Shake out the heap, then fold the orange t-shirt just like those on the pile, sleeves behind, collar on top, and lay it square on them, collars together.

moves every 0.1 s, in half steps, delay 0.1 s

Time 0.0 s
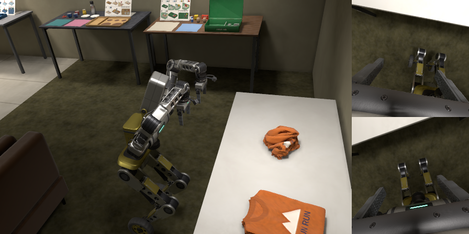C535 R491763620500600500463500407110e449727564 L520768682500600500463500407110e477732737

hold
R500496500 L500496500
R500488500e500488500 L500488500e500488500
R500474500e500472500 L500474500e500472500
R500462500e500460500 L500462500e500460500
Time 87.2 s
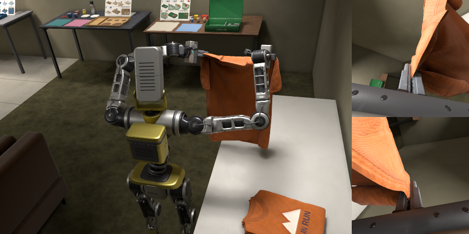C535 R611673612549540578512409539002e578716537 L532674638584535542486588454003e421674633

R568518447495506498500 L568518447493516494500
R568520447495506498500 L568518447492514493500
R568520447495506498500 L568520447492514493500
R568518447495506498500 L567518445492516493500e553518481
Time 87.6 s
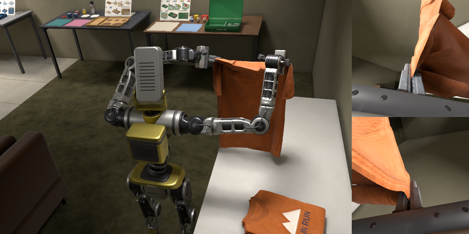C535 R626678601552542574513410542002e578720535 L547678626589534531485586451003e433678631

R563518450 L561516450493514494500e549516478
R538510467499504498500 L537512470494508496500e531512486
R515502489 L512504488
hold
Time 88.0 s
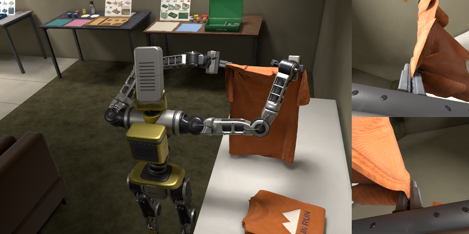C535 R637681592555543572514411543002e578721534 L558681617592532522483584448003e440681627

R497498503498500501500
hold
hold
hold
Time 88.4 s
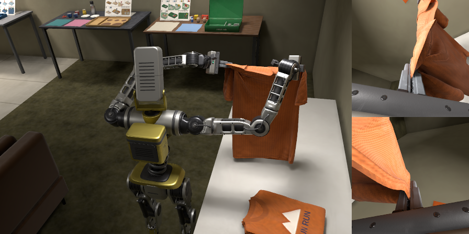C535 R637681592555544571514411543002e578720534 L557681618592532522484584448003e440681627

hold
R498500501 L499498503
R499500503 L500498504
hold
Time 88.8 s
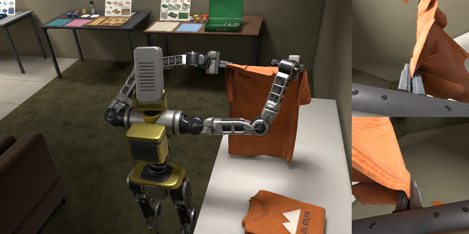C535 R637681592555544572514411543002e578720534 L557681618592532522484584448003e440681628

hold
hold
hold
hold
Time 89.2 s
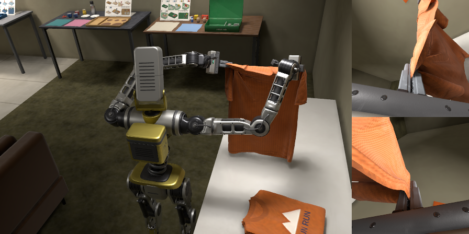C535 R637681593555544572514411543002e578720534 L557681618592532522484584448003e440681628

hold
hold
hold
hold
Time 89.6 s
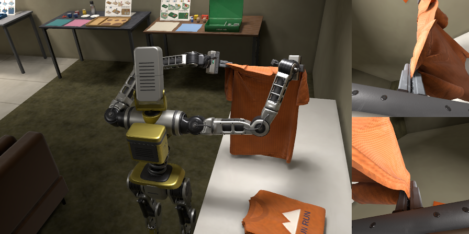C535 R637681593555544572514411543002e578720534 L557681618592532522484584448003e440681628

hold
hold
hold
hold
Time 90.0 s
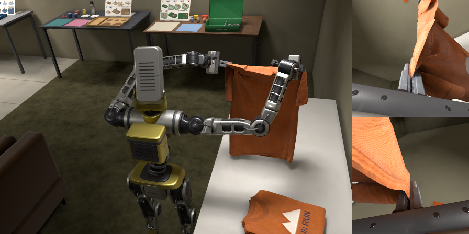C535 R637681593555544572514411543002e578720534 L557681618592532522484584448003e440681628

hold
hold
hold
hold
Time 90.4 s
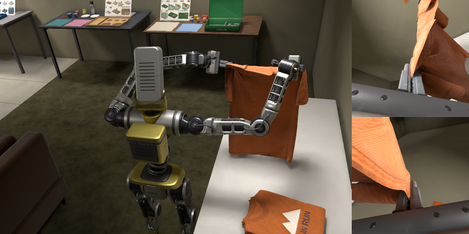C535 R637681593555544572514411543002e578720534 L557681618592532522484584448003e440681628

hold
hold
hold
hold
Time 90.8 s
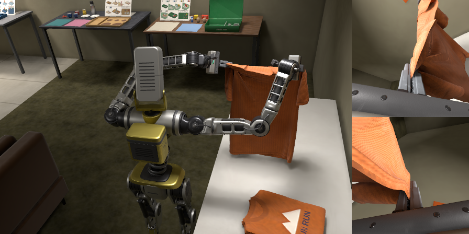C535 R637681593555544572514411543002e578720534 L557681618592532522484584448003e440681628

hold
hold
hold
hold
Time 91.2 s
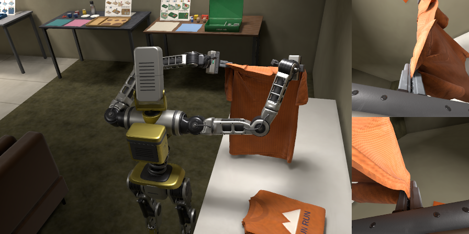C535 R637681593555544572514411543002e578720534 L557681618592532522484584448003e440681628

hold
hold
hold
R507524521494500501500 L505524522496500502500
R515548544490500502500 L513548543493500503500
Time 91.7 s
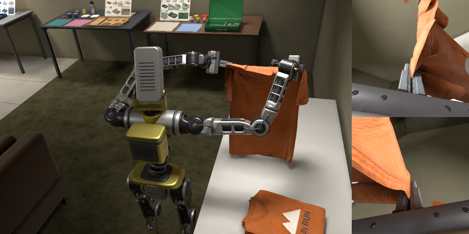C535 R637681593555544571514411544002e578720534 L557681618592532522483584448003e440682628

R518560555488502503500 L517560556491500504500
R518558553486502502500 L518558553491500504500
R516556550486502502500 L516556550493498503500
R516556550487502501500 L516558550493498503500
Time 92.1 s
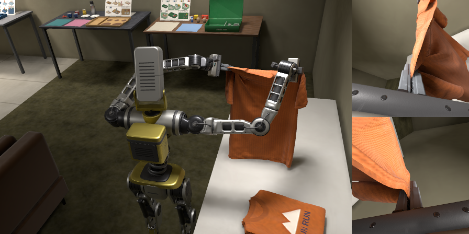C535 R641694604554552566516416552002e578720536 L561694630591536520481580443002e442691634

R516558550488502503500 L517558552492500501500e509534516
R516558550486502504500 L514558551490500502500
R516556550486502502500 L514556551491498504500
R516556550487502501500 L516556550491498504500
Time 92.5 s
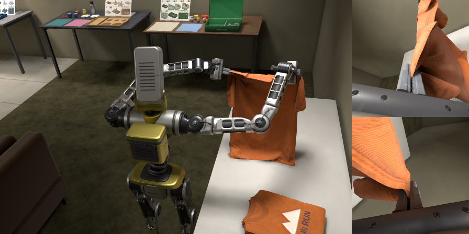C535 R644706615554559560519422560002e579719540 L564706641590539518480576438002e444699637

R517556552488502503500 L516558550493498503500
R515552548488502503500e501480532 L514554546493500503500
R509532529492500501500e500484520 L509532529
L500510511
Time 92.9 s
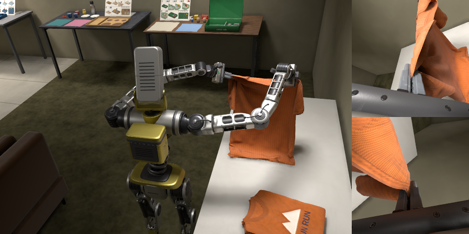C535 R648718626554565553521428566002e580715546 L568718651589542516478572434002e448707637

hold
L499498498
hold
hold
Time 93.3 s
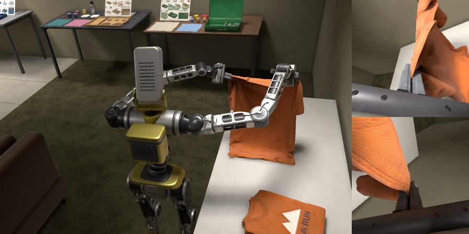C535 R648718626553565554521428566002e580715545 L568718652589542517478572434002e448708637

B504500500
B516500498
B532500496
B545500494
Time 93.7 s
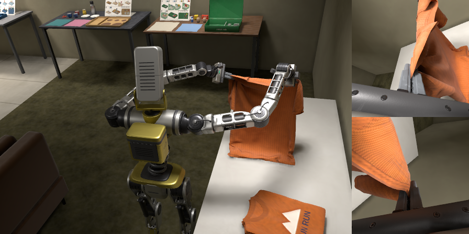C535 R649717628554565554521428566002e581715551 L569718654589542516478572434002e450707644

L501504508498500501500 B553500494
B555500494
R500500500 B550499494
B540499495
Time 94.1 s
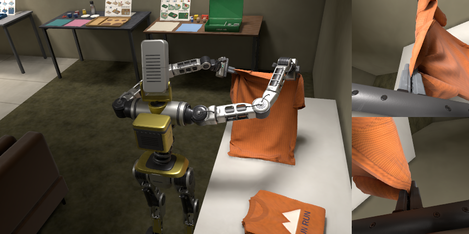C535 R657718647555565552523428566002e588715570 L578718675589543515477572434002e458707665

B526500496
hold
hold
hold
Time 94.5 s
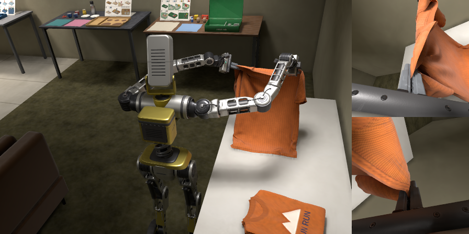C535 R661718655555566552523428566002e590715576 L582719683589543513476571434002e461708672

hold
hold
hold
hold
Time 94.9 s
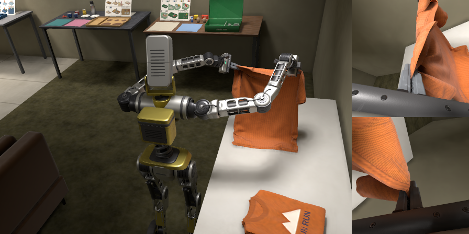C535 R661718654555565552523428566002e590715576 L581718682589542514476572434002e461707671

hold
hold
hold
hold
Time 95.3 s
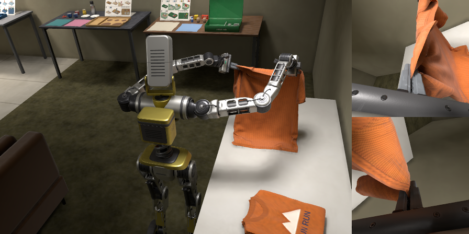C535 R661718654555565552523428566002e590715576 L581718682589542514476572434002e461707672

hold
hold
hold
hold
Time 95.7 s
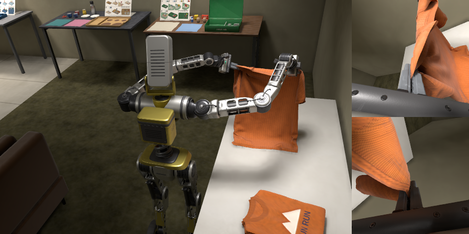C535 R661718654555565552523428566002e590715576 L581718682589542514476572434002e461707672

hold
hold
hold
hold
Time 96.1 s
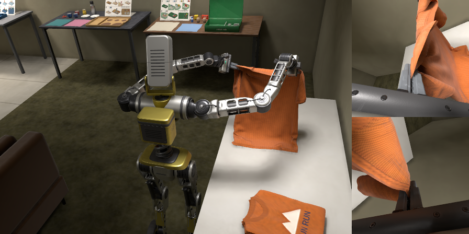C535 R661718654555565552523428566002e590715576 L581718682589542514476572434002e461707672

hold
hold
hold
hold
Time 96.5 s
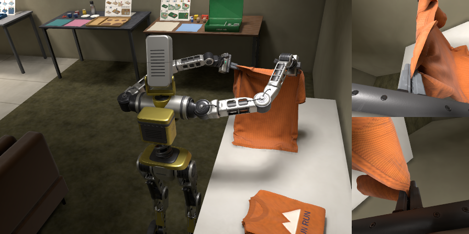C535 R661718654555565552523428566002e590715576 L581718682589542514476572434002e461707672

hold
hold
hold
hold
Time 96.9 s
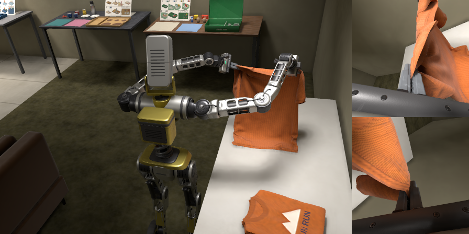C535 R661718654555565552523428566002e590715576 L581718682589542514476572434002e461707672

hold
hold
hold
hold
R500502500 L500502500
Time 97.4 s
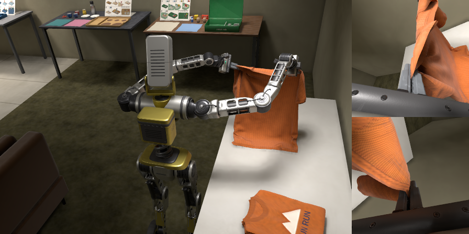C535 R661718654555565552523428566002e590715576 L581718682589542514476572434002e461707672

R500510500e500510500 L500510500e500510500
R500522500e500524500 L500524500e500524500
R500534500e500536500 L500536500e500536500
R500544500e499542498 L500544500e498542501
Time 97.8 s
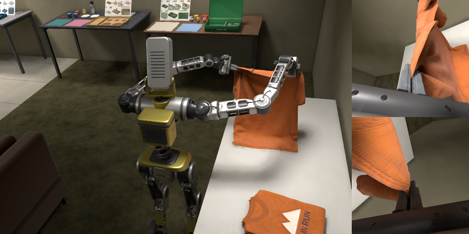C535 R660723654555565552523428566002e590720576 L581723682589542514476572434002e461712672

R500550500e500546496 L500550500e499546503
R500544500e501540497 L500544500e499540503
R500536500e499534498 L500536500e498534501
R500532500e500534500 L497532499e500534500
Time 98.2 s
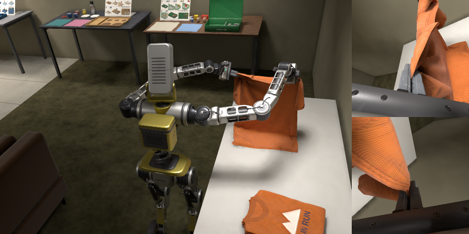C535 R661733654555565552523428566002e590729575 L582733682590542514476572434002e461721672

R500536500e500538500 L497536499e500538500
R500540500e500540500 L500540500e500540500
R500538500e500538500 L500538500e500538500
R500538500e500538500 L500538500e500538500
